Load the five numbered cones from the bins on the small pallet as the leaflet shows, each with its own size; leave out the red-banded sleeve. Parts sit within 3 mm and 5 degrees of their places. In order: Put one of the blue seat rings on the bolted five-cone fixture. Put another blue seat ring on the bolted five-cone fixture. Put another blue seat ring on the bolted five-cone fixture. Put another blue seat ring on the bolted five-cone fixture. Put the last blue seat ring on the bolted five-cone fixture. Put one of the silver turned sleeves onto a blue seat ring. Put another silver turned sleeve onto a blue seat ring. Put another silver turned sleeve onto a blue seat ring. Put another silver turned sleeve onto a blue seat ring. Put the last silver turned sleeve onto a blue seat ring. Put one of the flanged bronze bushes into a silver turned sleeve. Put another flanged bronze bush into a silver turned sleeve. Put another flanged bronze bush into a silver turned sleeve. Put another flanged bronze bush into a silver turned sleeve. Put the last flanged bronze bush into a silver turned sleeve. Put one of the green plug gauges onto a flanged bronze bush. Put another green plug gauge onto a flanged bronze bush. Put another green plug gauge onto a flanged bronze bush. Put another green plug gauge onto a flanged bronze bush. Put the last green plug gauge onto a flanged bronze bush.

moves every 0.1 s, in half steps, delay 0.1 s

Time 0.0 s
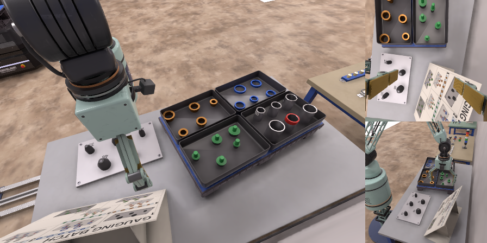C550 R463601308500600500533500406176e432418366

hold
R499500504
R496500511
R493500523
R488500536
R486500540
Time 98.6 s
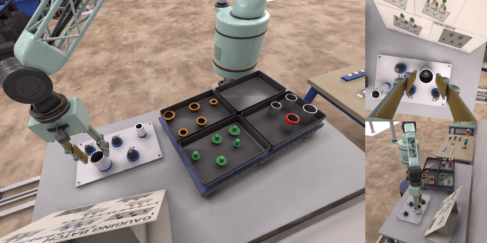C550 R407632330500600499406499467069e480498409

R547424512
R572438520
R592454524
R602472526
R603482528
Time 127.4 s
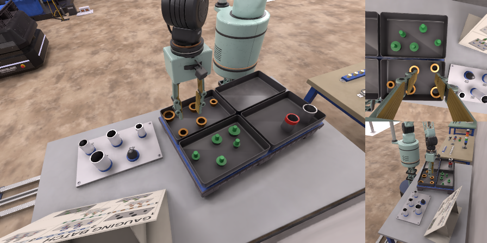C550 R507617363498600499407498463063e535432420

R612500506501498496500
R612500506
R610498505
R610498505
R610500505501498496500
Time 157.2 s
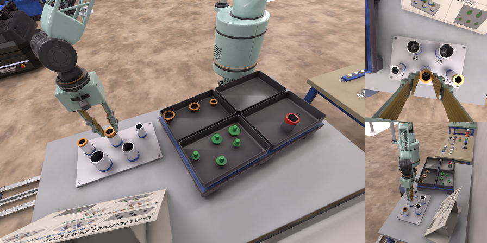C550 R412636358500600500406500467045e478478421

hold
hold
R500504500500500500515
R500504500500500500513
hold
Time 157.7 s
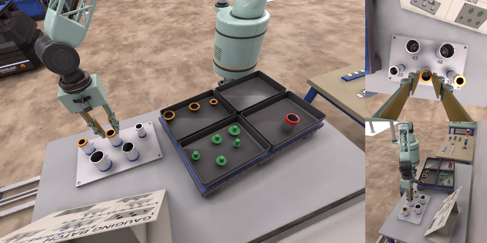C550 R412637358500600500406500467049e478479421

hold
hold
hold
hold
R500490500
R502476501
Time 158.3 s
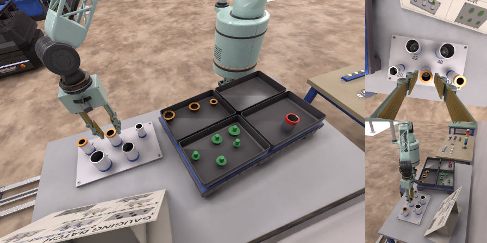C550 R412637358500600500406500467058e478478421

R506460502
R517450507500500500505
R542450515
R568456523
R587472531
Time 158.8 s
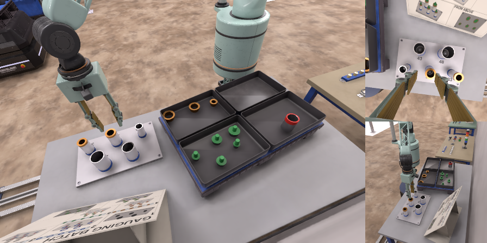C550 R421625361499600499406499467063e485464425

R596482534
R597490537
R600494536
R600498536
R600500536
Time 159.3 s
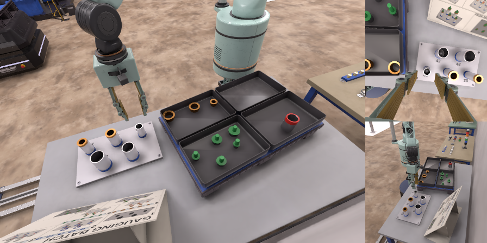C550 R447622370498600498406498467063e499447428

R600500536
R600500536
R599500538
R599500538
R600502536
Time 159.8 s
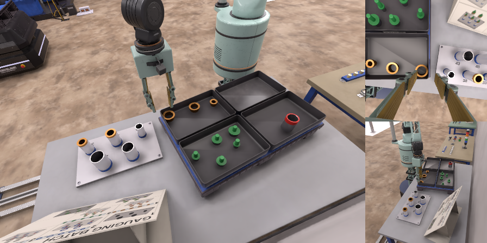C550 R475622380498600498406498467063e513436429

R598502535
R592506533
R584510532
R569514526
R553516519
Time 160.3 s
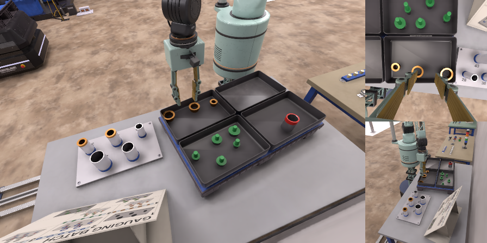C550 R500625389498600499406498467063e524431428

R530516512
R513516505
R506510502
hold
hold
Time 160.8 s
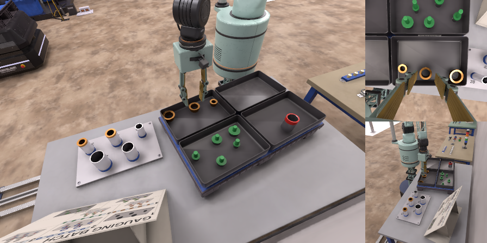C550 R503627390500600500406499467063e525432426

hold
hold
R500510500
R501520498
R501532498
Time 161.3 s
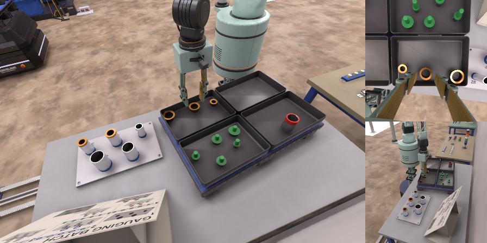C550 R503630390500600500406500467063e524434424

R500538500
R500532500
R500522500
hold
hold
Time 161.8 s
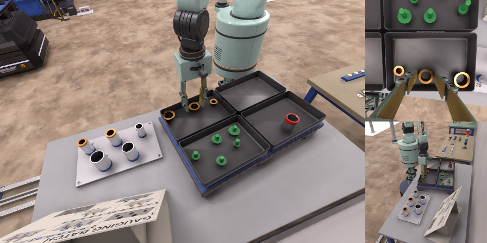C550 R503636390500600500406500467063e521439420

R500500500
R500500500500500500460
R500500500500500500460
R500500500500500500460
R500500500500500500460
R500500500500500500460
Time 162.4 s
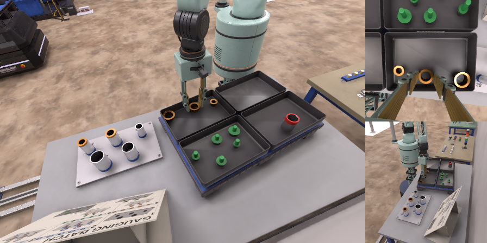C550 R503636390500600500406500467050e521439420

R500500500500500500490
R500500500500500500490
R500500500500500500490
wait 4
R500490500
R500476500
R500452500
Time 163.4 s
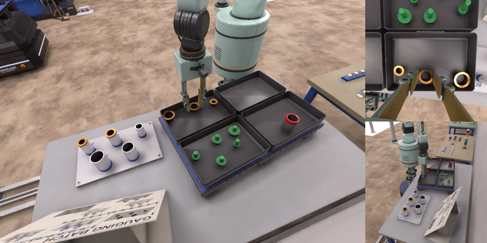C550 R503635390500600500406500467050e522437421

R498432499
R493418495
R482418486503500499500
R461434469
R437456453
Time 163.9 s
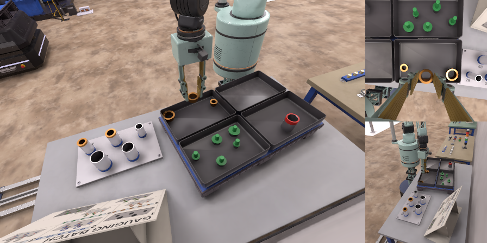C550 R500616388500600499406500467050e528425433

R422482443
R416500436
R413512433
R412520435
R413524437
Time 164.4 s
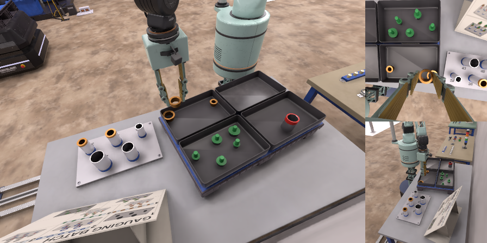C550 R479613372502600502406502467050e516435427

R415524438
R415524438
R414526435
R414528435
R417528439
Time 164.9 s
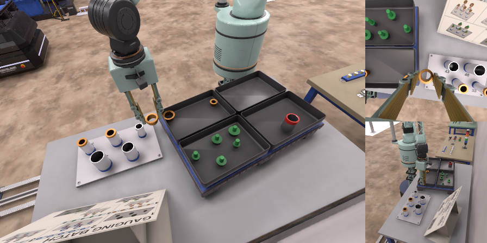C550 R456619355502600502406503467050e504453418

R420530442
R427532445
R442532455
R457530468
R475524481
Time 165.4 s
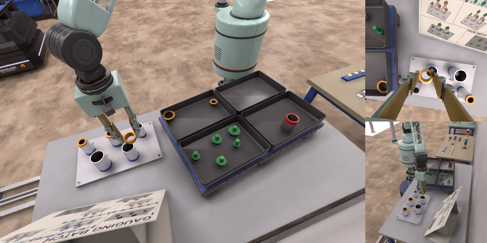C550 R437627341502600502406502467050e494471412

R488518491
R497510497
R498504499
hold
hold
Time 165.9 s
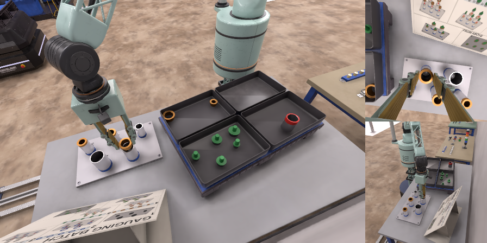C550 R434631340500600500406500467050e493473411

hold
R500506500
R500512500
R501520498
R500520500
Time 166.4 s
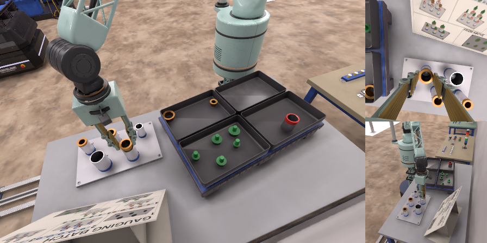C550 R434633340500600500406500467050e492475410

R500518500
R500514500
R500508500
hold
R500502500
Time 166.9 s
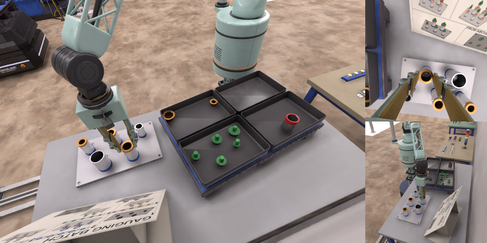C550 R434636340500600500406500467050e492477410

hold
R500504500500500500515
R500504500500500500513
hold
R500502500
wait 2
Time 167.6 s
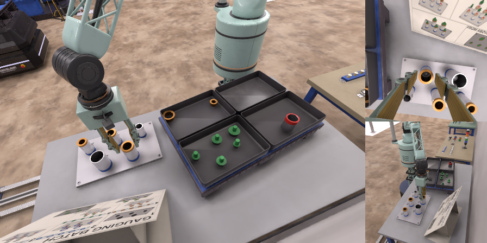C550 R434637340500600500406500467063e492477410

hold
R500490500
R500478500
R505460504
R514448508500502500485
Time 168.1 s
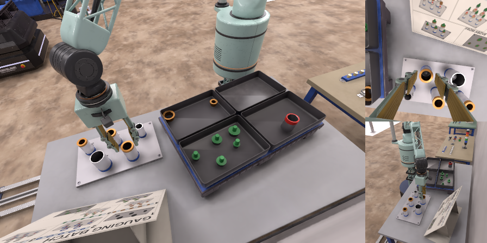C550 R435632340500600500406500467063e493473411

R538448524500508500500
R561460537500516500500
R579472549501524498500
R586482554503530497500
R588492555503532497500
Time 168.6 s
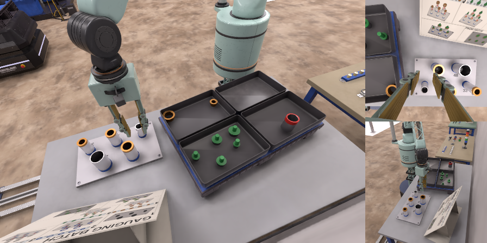C550 R451622350499600498401498484048e503454418

R590496555503534497500
R589498557504534495500
R590500555504532495500
R589502557504532495500
R591500558504532495500
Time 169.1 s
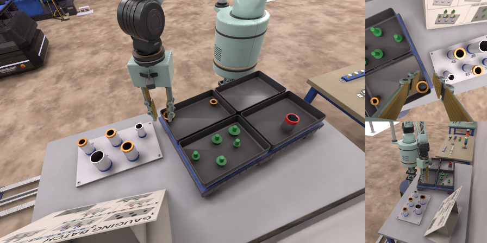C550 R476622365499600498401499516048e515440422

R590500555503534497500
R590502555503534497500
R590502555504532495500
R587502557504532495500
R587502557503532497500
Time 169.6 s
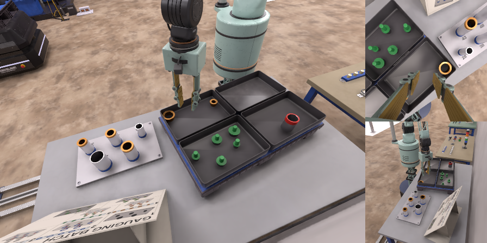C550 R500622381499600499411499546048e527431425

R588504555503532497500
R583506551501532496500
R576510548502532494500
R562514540504530495500
R546516529503526497500
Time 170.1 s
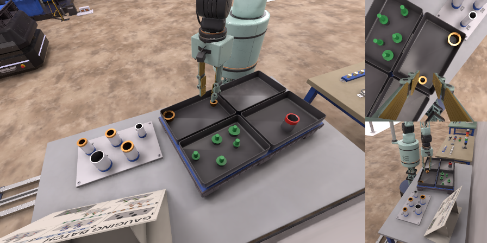C550 R522624394499600499429500571048e538427425

R527516517503518497500
R512514509501510496500
R504510501
R502504501501502498500
hold
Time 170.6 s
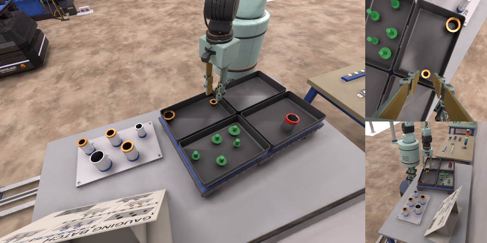C550 R526627396500600500436500577048e538428423

hold
hold
R500510500
R500520500
R501534498
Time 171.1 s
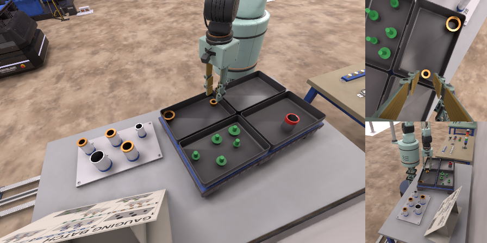C550 R526629397500600500436500577048e537430421

R501540498
R500532500
R500520500
hold
R500504500
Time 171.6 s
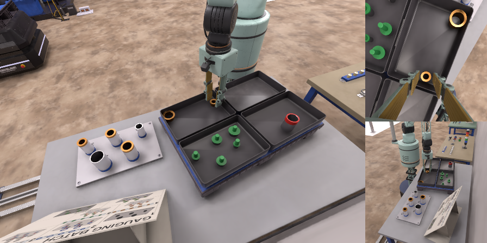C550 R526636396500600500436500577048e535436416

hold
hold
hold
R500498500500500500460
R500500500500500500460
R500500500500500500460
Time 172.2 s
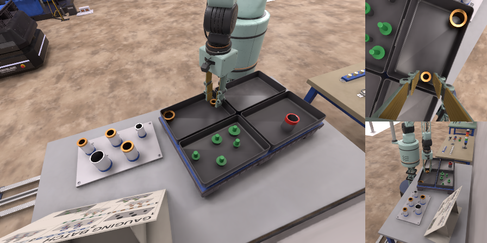C550 R526636396500600500436500577048e535436416

hold
R500500500500500500461
hold
hold
hold
hold
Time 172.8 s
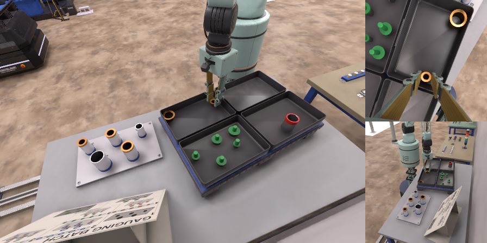C550 R526636396500600500436500577034e535436416

hold
R500490500
R500476500
R502454501
R498434499
R492420499502494501500
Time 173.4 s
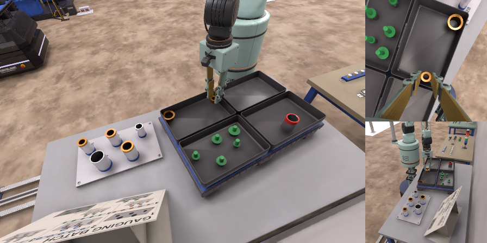C550 R526627396500600499436500577034e538428423

R480418492503488499500
R455432482503482499500
R430450476503478499500
R411472469500476500500
R404488466499476502500
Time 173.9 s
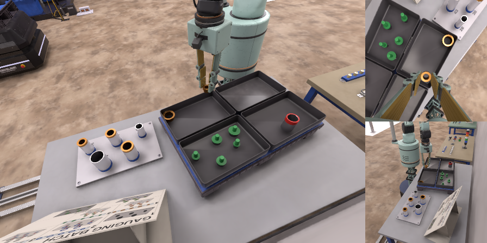C550 R512611392501600501424501565034e536420436

R400504464499478504500
R399510466499478504500
R399516466499476504500
R399516466499476504500
R399518466499476504500
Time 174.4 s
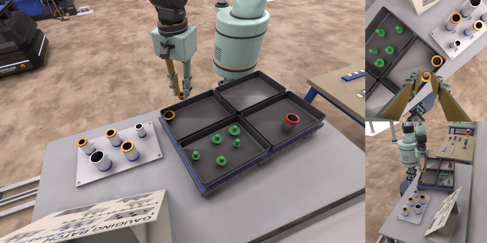C550 R485613382502600501411501546034e520429433

R399518466498476506500
R402520465496476505500
R403522468496478505500
R401526467499478504500
R404532466499476504500
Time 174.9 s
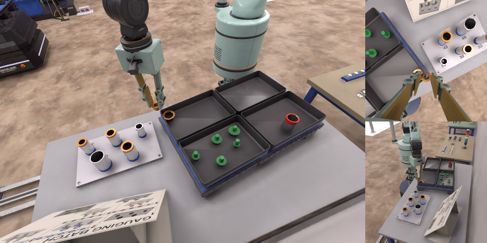C550 R458618374502600501403502525034e505442429

R413540469496476505500
R426546475496478505500
R447548481496478505500
R468548487498480506500
R484536496498486506500
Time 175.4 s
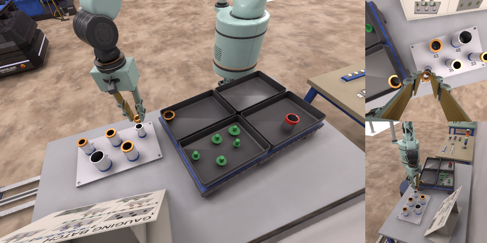C550 R441630367502600501400502504034e493457424

R496524500
R500510500497498501500
hold
hold
hold
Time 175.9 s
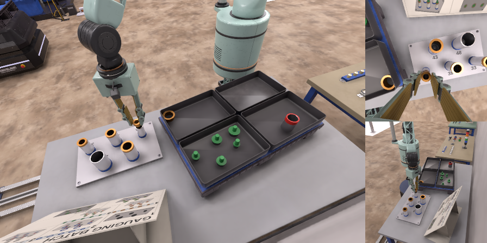C550 R440633367500600500400500501034e492458424

hold
R502506501
R502514501
R500520500
R500522500
R500520500
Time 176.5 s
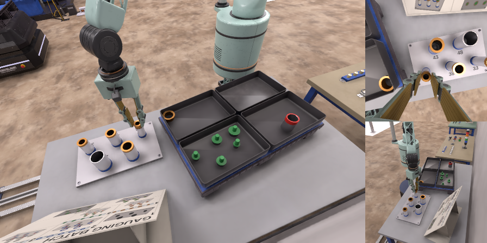C550 R440637367501600500400501501034e491461422

R500516500
R500508500
hold
hold
R500504500500500500515
R500504500500500500513
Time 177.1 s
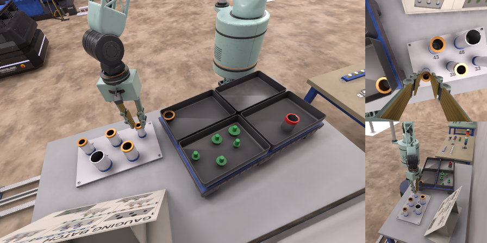C550 R440639368500600500400500501034e490462422

hold
hold
R500498500
hold
hold
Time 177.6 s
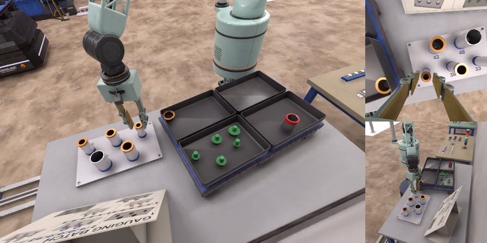C550 R440639368500600500400500501048e490462422

hold
R500488500
R502474501500498500520
R507456503500494500500
R517444505500490500500
R544444513502486501500
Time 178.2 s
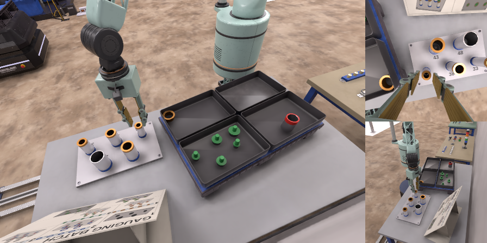C550 R442630368500600499400500497061e494456425

R572454525502482501500
R591472530503480499500
R599484533503480499500
R598496531501480496500
R593502531501482496500
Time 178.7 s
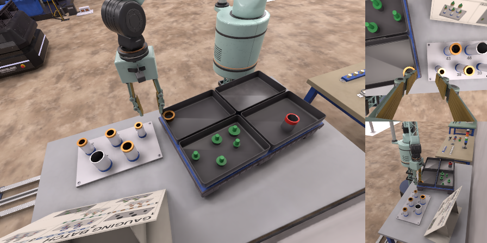C550 R463623375498600499402498481068e508441428

R576510526503482497500
R559516519503484497500
R532520511501490496500
R515518506501494496500
hold
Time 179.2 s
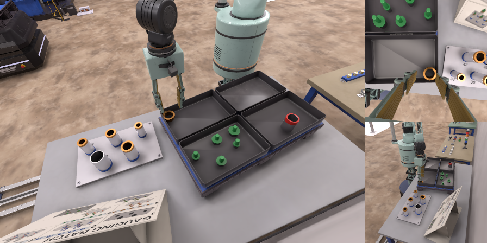C550 R479626380499600499405498468068e513438426

hold
hold
hold
hold
hold
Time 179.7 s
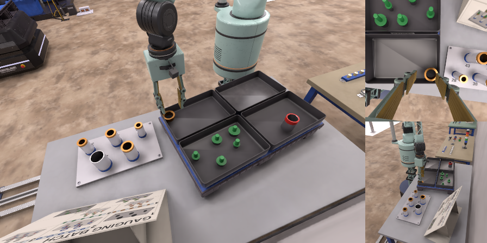C550 R479627380500600500406500467068e513439426

R507496503
R517494507
R520504508
R519522506
R512538503
R504546501
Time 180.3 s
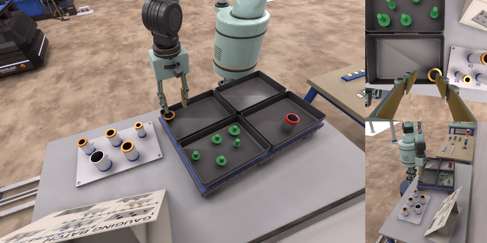C550 R483630382500600500406500467068e514440424

R499538502
R500524500
R506508500
R511502500
R523500503
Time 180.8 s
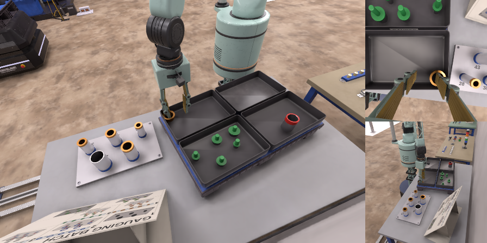C550 R484637382500600500406500467068e512444421

R531500504
R535500503
R533500503
R525500503
R516500502
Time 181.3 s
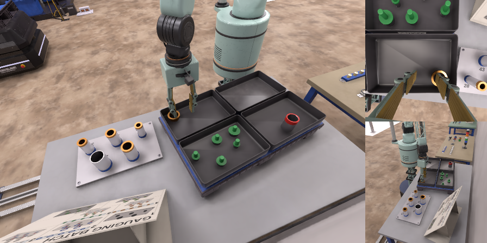C550 R492637383499600500406499467068e517442419

R506498500
R500496500
hold
hold
hold
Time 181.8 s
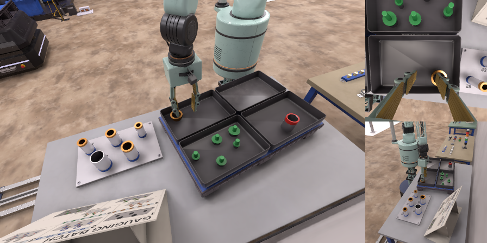C550 R493636383500600500406500467068e517442419

R500492500
R500480500
R500462500
R498450499
R494448498
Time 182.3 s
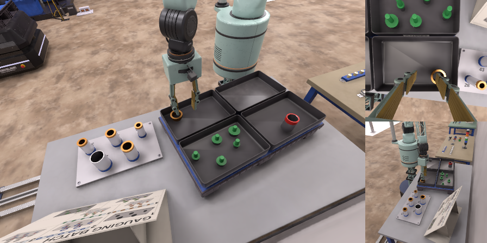C550 R493630383500600500406499467068e520437424

R485454494
R468472487
R454492481
R455514484
R466526488
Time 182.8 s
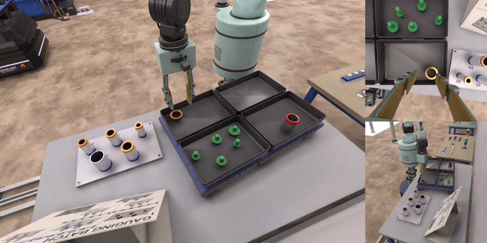C550 R485623380500600500406500467068e517436427

R483524493
R494518498
hold
R500504500
hold
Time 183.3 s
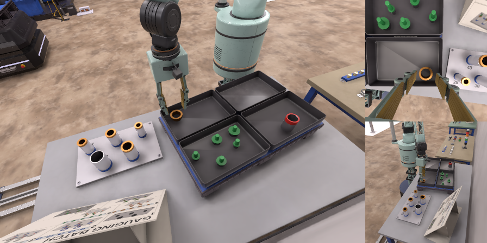C550 R482627379500600500406500467068e515439425

hold
hold
R500508500
R501520503
R502534501
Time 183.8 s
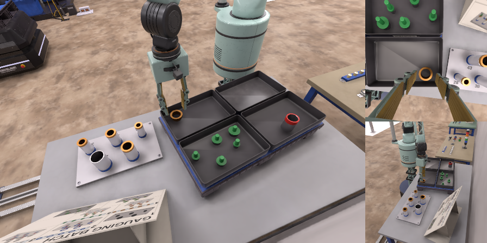C550 R482629379500600500406500467068e514440424

R500540500
R500532500
R500520500
hold
hold
